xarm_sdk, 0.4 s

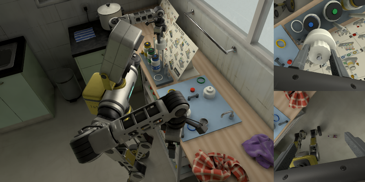R 368 -269 479, 0 0 -100, 0 -100 0, 110. L 141 603 295, 1 0 -100, 14 99 0, 45. Base. Camera 412 -639 1158, -26 63 -74, 96 26 -12
right.set_servo_cartesian([368.1, -269.5, 479.0, -180.0, 0.0, -0.1])
right.set_gripper_position(850)
left.set_servo_cartesian([141.0, 602.7, 294.8, -179.9, 0.4, 171.7])
left.set_gripper_position(351)
base.move(0.0, 0.0, 0.0)

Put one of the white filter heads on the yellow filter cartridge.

right.set_servo_cartesian([368.1, -269.6, 479.1, -180.0, 0.0, 0.0])
left.set_servo_cartesian([66.8, 673.3, 294.7, -179.8, 0.1, 189.5])
left.set_gripper_position(312)
